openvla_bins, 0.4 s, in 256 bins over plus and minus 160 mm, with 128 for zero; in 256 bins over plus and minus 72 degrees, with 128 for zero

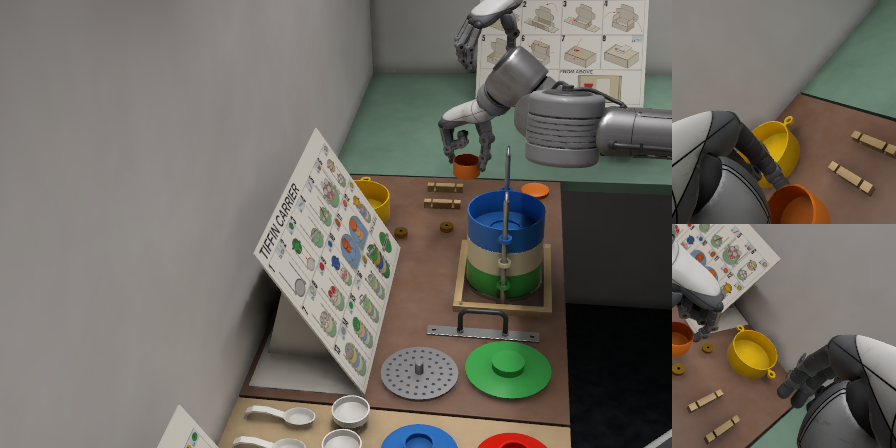R 317 -337 1756, 7 85 53, -97 18 -17, 71, tips 11 7 134, 25 95 136, 6 95 135, -11 96 131. L 250 -126 1661, 7 84 54, 83 25 -49, 33, tips 12 -13 134, 17 -76 135, 7 -48 68, -11 -45 61. Base. Camera 950, -7 -85 -53

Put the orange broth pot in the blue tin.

128 128 128 128 128 128 176 128 128 128 128 128 128 128 128 128 128 128 128 127 143 58 127 112 118 44 128 128 128 128 128 128 128 128 128 128 126 127 128 128 128
